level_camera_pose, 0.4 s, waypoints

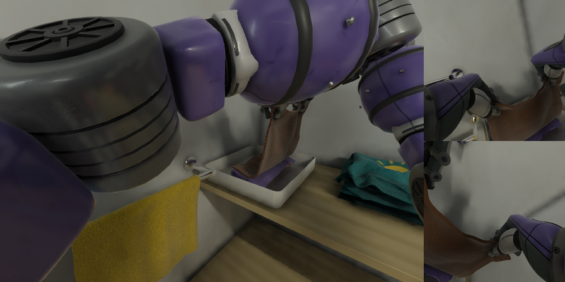R 259 44 555, 4 85 53, -59 -41 70, 0, tips 15 38 127, 25 50 126, 9 51 128, -10 43 56. L 140 44 423, 4 85 53, 59 41 -69, 0, tips 14 -39 126, 24 -52 126, 4 -50 126, -10 -43 56. Base. Head 0 15. Camera 1397, 0 26 97, 100 0 0
R565511389504585553441459570000t500500500i500500500m500500500r500500500 L535511356504585553559541431000t500500500i500500500m500500500r500500500 B500500500 E500500

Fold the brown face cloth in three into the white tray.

R564513390505586551440462570000t502527491i496489496m497487493r500499501 L534512357506585552560538430000t502477491i497509496m501511494 E500501
